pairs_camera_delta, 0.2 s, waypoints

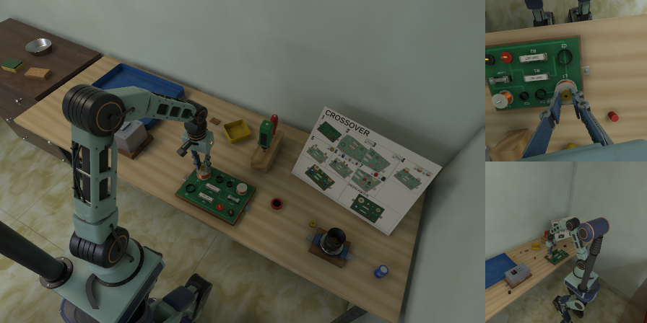R -154 17 1155, -1 60 80, -94 -27 20, 24. Base. Camera 1010, 1 -60 -80

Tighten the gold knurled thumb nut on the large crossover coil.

position x=-1 y=+1 z=+0 rotation rx=-0.3 ry=+0.0 rz=-0.6 grip=+12 | base forward=+0 left=+0 turn_left=+0.0
